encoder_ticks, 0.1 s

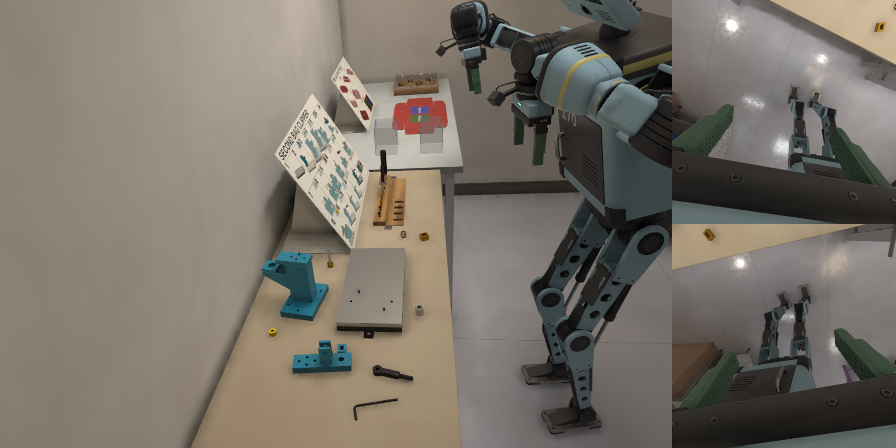R joints 119 62 -79 123 -56 97 -105, 314 -231 379, -12 23 -97, -14 -97 -21, 110. L joints 125 59 -84 124 -64 105 -112, 329 259 382, -2 1 -100, -1 -100 -1, 110. Torso joints 500. Base. Camera 743 1274 851, 3 -86 -52, -99 3 -11
3403,2752,1146,3451,1406,3154,853,110,3469,2717,1090,3453,1316,3244,775,110,500,0,0,2048

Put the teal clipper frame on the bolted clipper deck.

3437,2736,1118,3453,1352,3199,810,110,3470,2717,1090,3454,1316,3244,775,110,500,0,0,2048
